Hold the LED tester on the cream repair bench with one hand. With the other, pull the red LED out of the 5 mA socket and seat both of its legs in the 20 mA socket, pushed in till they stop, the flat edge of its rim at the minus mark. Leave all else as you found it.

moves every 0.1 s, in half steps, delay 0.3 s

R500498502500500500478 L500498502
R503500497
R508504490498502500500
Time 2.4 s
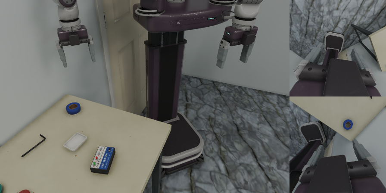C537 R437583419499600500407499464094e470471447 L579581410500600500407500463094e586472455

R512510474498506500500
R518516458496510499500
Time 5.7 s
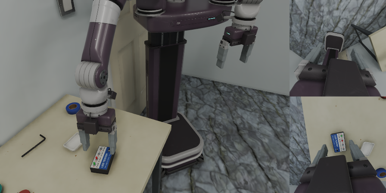C537 R465614342497598479401500516072e483514405 L579581410500600500407500463094e586472456

R500536500
R500534500
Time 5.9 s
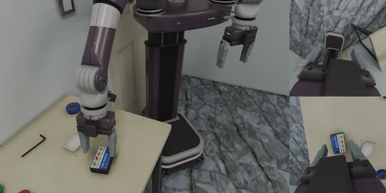C537 R465617341497598480401500516072e483516404 L579581410500600500407500463094e586472456

R500530502
R501526504
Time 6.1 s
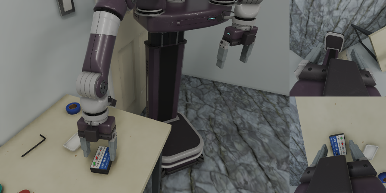C537 R465622341497598480401500516072e483520404 L579581410500600500407500463094e586472456

R501520504
R500512502
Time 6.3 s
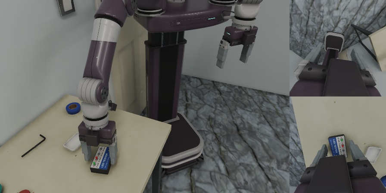C537 R465626340497598480401500516072e483524404 L579581410500600500407500463094e586472456

hold
hold
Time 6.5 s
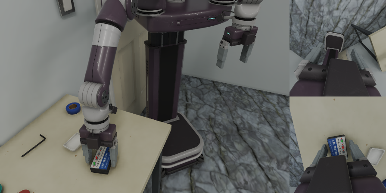C537 R465629341497598480401500516072e483528404 L579581410500600500407500463094e586472456

hold
hold
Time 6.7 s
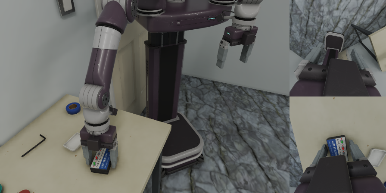C537 R465630341497598480401500516072e483529403 L579581410500600500407500463094e586472456

R501498504500500500460
R501498504500500500460
R500496502500500500460
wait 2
